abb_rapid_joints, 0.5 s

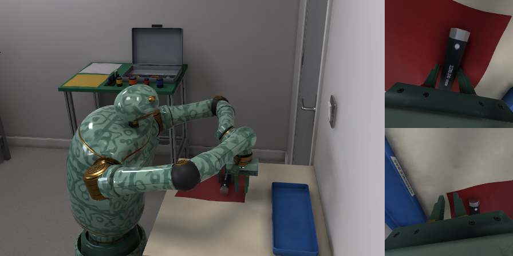R joints 126 11 -96 79 -109 110 117, 580 -19 73, 0 0 -100, -100 -8 0, 22. L joints 116 34 -90 113 132 -111 30, 498 112 18, 0 -1 -100, 100 9 0, 42. Torso joints 134. Base. Camera 742 -1263 933, -24 87 -44, 97 25 -3
T_ROB_R: MoveAbsJ [126.0,11.3,-95.9,79.4,-109.4,109.7,117.1], vmax, fine, tool0;
T_ROB_R: g_MoveTo 21.5;
T_ROB_L: MoveAbsJ [116.1,33.7,-90.1,112.8,132.0,-110.6,29.9], vmax, fine, tool0;
T_ROB_L: g_MoveTo 41.9;
Set_torso [133.7];
Set_base [0.0,0.0,0.0];

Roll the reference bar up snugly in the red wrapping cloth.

T_ROB_R: MoveAbsJ [124.3,7.7,-95.8,77.0,-110.0,108.6,119.0], vmax, fine, tool0;
T_ROB_L: MoveAbsJ [121.5,37.1,-89.1,108.5,139.9,-115.5,25.3], vmax, fine, tool0;
Set_base [0.2,-0.1,0.0];
